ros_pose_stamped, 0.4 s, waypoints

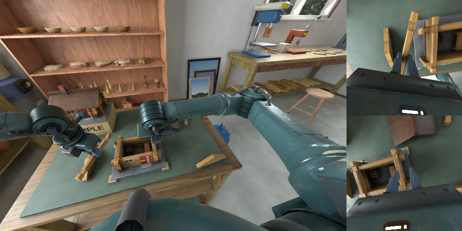R 430 -31 120, 41 -2 -91, -5 -100 0, 27. L 427 210 99, 16 -6 -98, -37 -93 0, 14. Base. Camera 112 -21 499, 74 -19 -64, -25 -97 0
right_pose: {position: {x: 0.4304, y: -0.0309, z: 0.1204}, orientation: {x: 0.977, y: -0.023, z: 0.212, w: 0.006}}
right_gripper: {position: 0.0272}
left_pose: {position: {x: 0.4274, y: 0.2102, z: 0.0991}, orientation: {x: 0.978, y: -0.187, z: 0.086, w: 0.017}}
left_gripper: {position: 0.0142}
base: {forward: 0.0000, left: 0.0000, turn_left: 0.000}

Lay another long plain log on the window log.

right_pose: {position: {x: 0.4935, y: -0.0939, z: 0.1233}, orientation: {x: 0.983, y: -0.062, z: 0.172, w: 0.011}}
left_pose: {position: {x: 0.4181, y: 0.1707, z: 0.1479}, orientation: {x: 0.928, y: -0.363, z: 0.082, w: 0.031}}
left_gripper: {position: 0.0092}
